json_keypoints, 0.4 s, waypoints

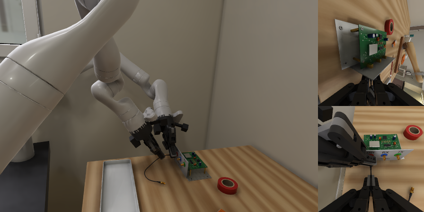R 550 -74 52, 57 -13 -81, -21 -98 0, 1. L 606 -74 49, -14 -78 -62, -11 -60 79, 7. Camera 237 -654 425, 44 85 -28, 89 -45 5
{"right": {"points": [481.5, -59.0, 149.3, 552.5, -64.1, 52.1, 547.9, -84.6, 52.2]}, "left": {"points": [622.7, 19.0, 122.6, 604.0, -82.2, 59.3, 607.1, -66.0, 38.2]}}

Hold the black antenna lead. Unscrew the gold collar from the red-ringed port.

{"right": {"points": [481.8, -58.7, 149.5, 552.8, -64.0, 52.3, 548.4, -84.0, 52.4]}, "left": {"points": [619.7, -0.3, 143.7, 602.3, -91.4, 64.8, 608.2, -59.8, 38.0]}}
